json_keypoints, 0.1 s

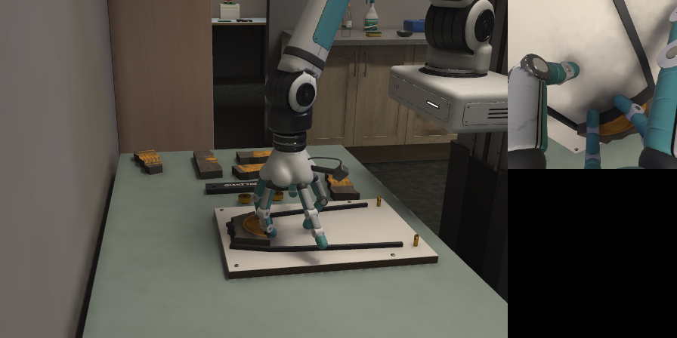R 480 231 887, 0 0 -100, 100 0 0, 60, tips 0 -38 147, 111 -36 131, 21 32 147, -22 31 147, -113 -37 129. Base. Camera 691 1143 1332, -15 -93 -34, -99 16 1
{"arm": {"points": [480.8, 230.9, 1006.8, 440.4, 231.1, 886.9, 520.5, 231.3, 886.7], "thumb": [0.0, -37.9, 146.5], "index": [111.4, -36.0, 130.6], "middle": [21.4, 32.0, 146.6], "ring": [-21.5, 31.2, 146.5], "little": [-112.6, -36.7, 129.0]}, "base": [0.0, 0.0, 0.000]}

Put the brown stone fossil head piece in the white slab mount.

{"arm": {"points": [478.8, 230.6, 1013.8, 437.9, 230.9, 893.9, 518.8, 231.0, 893.6], "thumb": [0.0, -37.3, 146.8], "index": [113.9, -36.7, 128.0], "middle": [22.4, 31.0, 146.6], "ring": [-22.5, 30.2, 146.5], "little": [-112.1, -36.9, 129.6]}, "base": [0.0, 0.1, 0.000]}
